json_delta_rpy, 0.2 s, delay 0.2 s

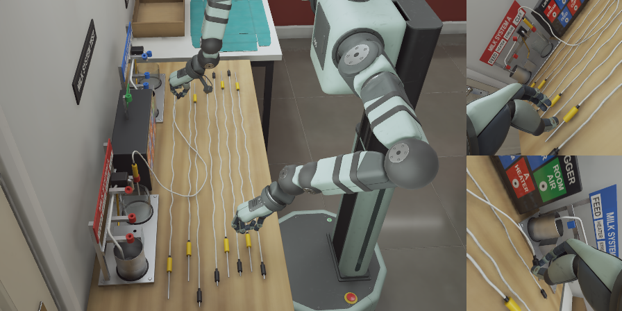R 517 -250 66, 1 -34 -94, 100 -2 2, 0, tips 18 32 104, 13 50 105, 6 38 53, -9 32 49. L 336 347 75, -1 1 -100, -100 1 1, 21, tips 13 -22 104, 20 -57 105, 5 -56 105, -9 -33 55. Base. Camera 437 1112 1039, -6 -73 -68, -100 7 1

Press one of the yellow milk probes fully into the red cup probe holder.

{"right": {"position": {"x": -0.1, "y": -0.3, "z": -11.2}}}
